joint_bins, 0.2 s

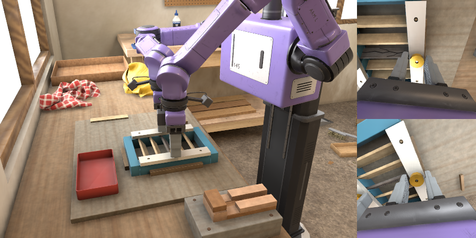R joints 88 25 90 103 -57 -109 -44, 446 -21 876, 0 0 -100, -40 -92 0, 37. L joints 144 2 20 106 -6 -48 18, 478 132 877, 0 0 -100, 40 91 0, 37. Torso joints 683. Base. Camera 813 788 1309, -42 -80 -42, -88 47 -1

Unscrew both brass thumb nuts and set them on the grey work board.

142 127 113 127 132 144 208 101 120 147 141 128 99 118 66 101 128 128 128 128
